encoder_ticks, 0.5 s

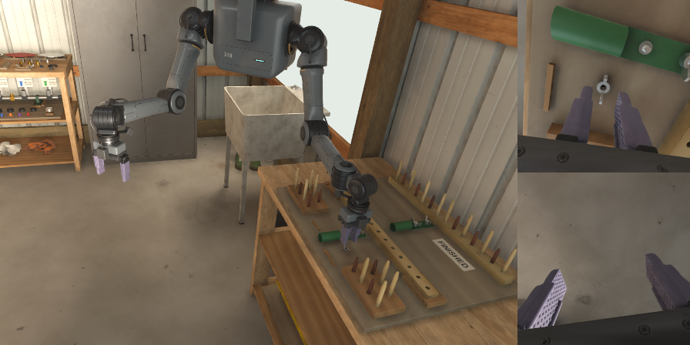R joints 33 -2 14 70 -38 -105 26, 595 -266 170, 0 0 -100, 0 100 0, 94. L joints 18 12 31 70 25 -93 -15, 447 554 70, 0 0 -100, -67 74 0, 28. Torso joints 607. Base. Camera 1488 537 870, -82 -26 -50, -34 94 9
2423,2026,2206,2846,1618,854,2346,94,2252,2189,2396,2850,2327,995,1875,28,607,0,0,2048

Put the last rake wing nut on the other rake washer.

2422,2026,2206,2846,1618,854,2346,94,2270,2175,2426,2767,2307,1077,1871,28,607,0,0,2048
